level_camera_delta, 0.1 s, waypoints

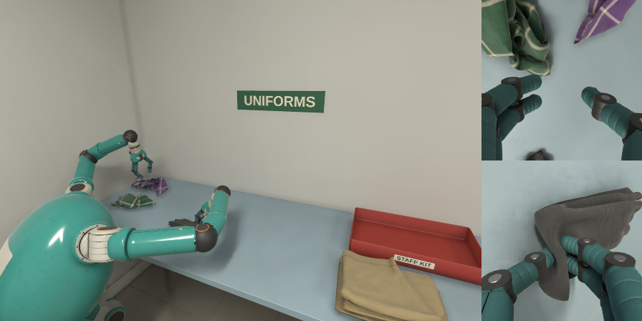R -213 697 1121, -51 82 26, -73 -57 38, 1, tips 0 -12 146, 12 6 147, -12 6 147. L -566 534 1422, 11 97 23, 67 -25 70, 40, tips 0 29 146, 12 -28 147, -12 -28 147. Base. Camera 735, -1 32 95, 100 3 0

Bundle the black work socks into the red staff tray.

R500499500500500500499t500497498i500507499m500507499 L499500499499499500499t500500500i500500500 B500499500
